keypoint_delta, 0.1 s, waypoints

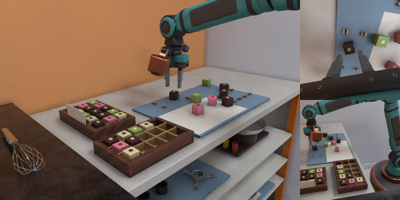R 86 294 1000, 0 100 -1, 90 0 -44, 41. Camera 371, -1 34 94, 100 3 0

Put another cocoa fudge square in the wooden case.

R502509507499500501500501502
